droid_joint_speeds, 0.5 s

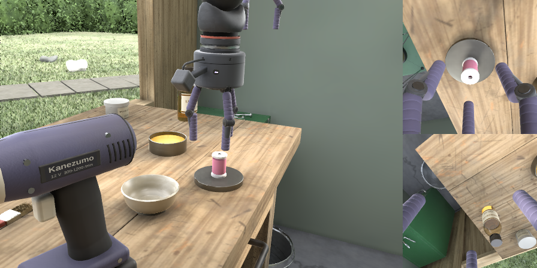R joints -3 45 -4 78 -22 64 13, 640 -191 1059, 0 0 -100, 0 100 0, 102. L joints -5 48 16 78 -30 44 -48, 603 115 891, 0 0 -100, 97 25 0, 66. Torso joints 279. Camera 396 662 1098, 37 -87 -33, -91 -40 3

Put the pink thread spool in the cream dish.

[0.00, 0.00, 0.00, 0.00, 0.00, 0.00, 0.00, 0.00, 0.03, 0.12, 0.04, -0.07, -0.03, -0.09, 0.03, 0.35, 0.000]
